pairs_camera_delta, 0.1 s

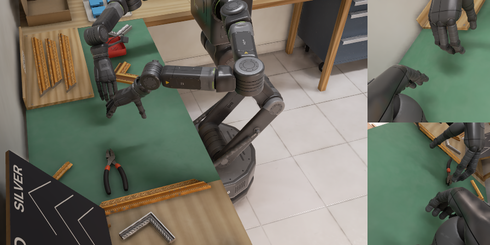R -278 -118 1629, 1 73 68, 32 65 -69, 60, tips 15 9 124, 21 84 126, 4 84 125, -13 85 121, -28 87 109. L -200 -33 1496, -1 73 69, 98 15 -15, 96, tips 15 12 123, 20 -104 125, 4 -106 125, -12 -107 122, -28 -104 102. Base. Camera 1109, 0 -73 -69

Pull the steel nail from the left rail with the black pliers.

R: position x=+1 y=+1 z=-1 rotation rx=+0.2 ry=-0.1 rz=+0.0 thumb thumb_x=+0 thumb_y=-1 thumb_z=+0 index index_x=+0 index_y=+0 index_z=+0 middle middle_x=+0 middle_y=+0 middle_z=+0 ring ring_x=+0 ring_y=+0 ring_z=+0 | L: position x=+1 y=+2 z=-1 rotation rx=+0.2 ry=-0.1 rz=+0.0 thumb thumb_x=+0 thumb_y=+0 thumb_z=+0 index index_x=+0 index_y=-2 index_z=+0 middle middle_x=+0 middle_y=+1 middle_z=+0 ring ring_x=+0 ring_y=+0 ring_z=+0 little little_x=+0 little_y=-1 little_z=+0 | base forward=+0 left=+16 turn_left=+0.0
